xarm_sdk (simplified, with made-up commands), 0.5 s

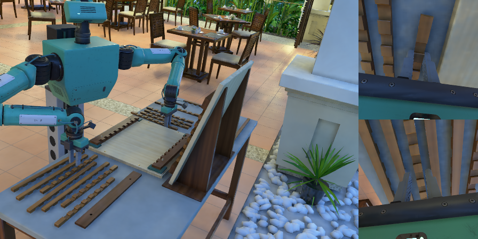R 422 -285 54, 0 -1 -100, 96 27 0, 26. L 360 366 14, 0 0 -100, 20 -98 0, 17. Base. Camera 1467 -943 863, -56 71 -43, 74 66 13
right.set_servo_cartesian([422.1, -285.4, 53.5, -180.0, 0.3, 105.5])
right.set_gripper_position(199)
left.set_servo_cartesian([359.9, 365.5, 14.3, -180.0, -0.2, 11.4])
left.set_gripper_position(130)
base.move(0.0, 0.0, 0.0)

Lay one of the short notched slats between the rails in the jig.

right.set_servo_cartesian([422.1, -285.4, 53.5, -180.0, 0.4, 105.5])
left.set_servo_cartesian([366.8, 353.6, 60.2, -180.0, -0.2, 11.4])
left.set_gripper_position(64)
